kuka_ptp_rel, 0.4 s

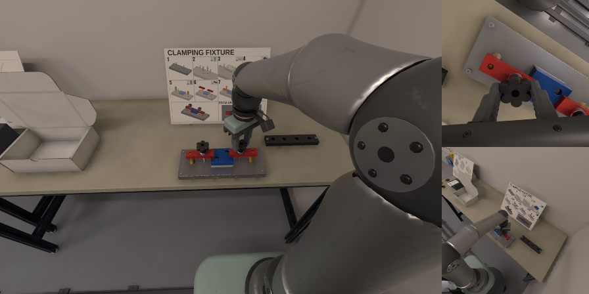R joints -4 1 7 118 0 62 154, 411 68 108, 0 0 -100, -59 81 0, 39. Torso joints 417. Camera 11 147 547, 66 -2 -75, -4 -100 0

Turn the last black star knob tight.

PTP_REL {A1 0.00, A2 0.00, A3 0.01, A4 0.02, A5 -0.01, A6 -0.02, A7 1.40}
GRIP(51.0)
